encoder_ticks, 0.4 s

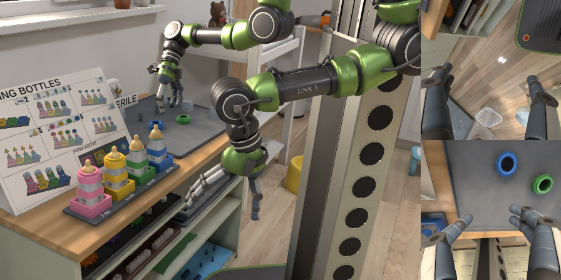R joints 47 -11 94 37 -91 77, 322 -389 126, -2 -4 -100, -57 -82 4, 64, tips 0 -41 145, 12 40 146, -12 40 147. L joints 0 -29 107 0 -100 0, 258 219 119, 30 0 -95, -95 0 -30, 126, tips 0 75 145, 12 -74 147, -12 -74 147. Torso joints 784. Base. Camera 429 911 592, -18 -89 -41, -98 17 5
2578,1922,3120,2465,1008,2921,64,0,-41,145,12,40,146,-12,40,147,2044,1715,3271,2050,905,2049,126,0,75,145,12,-74,147,-12,-74,147,784,0,0,2048

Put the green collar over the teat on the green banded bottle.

2782,2030,2967,2437,937,2756,65,0,-42,145,12,41,146,-12,40,147,2044,1715,3271,2050,905,2049,126,0,75,145,12,-74,147,-12,-74,147,784,0,0,2048
